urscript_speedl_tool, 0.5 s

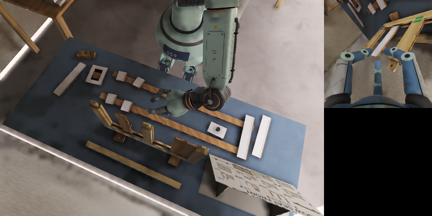R -9 700 295, -74 66 13, 6 25 -97, 31, tips 0 -24 147, 21 12 146, -20 12 146. Base. Camera 1026, 3 92 38, 100 -3 0

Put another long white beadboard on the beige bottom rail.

speedl(in_tool([-0.094, -0.066, 0.069, 0.04, 1.09, 0.58]), a=5)
rq_move(199)
set_thumb([0.000, 0.000, 0.000])
set_index([0.000, 0.000, 0.000])
set_middle([0.000, 0.000, 0.000])
set_base([0.000, 0.000, 0.000])
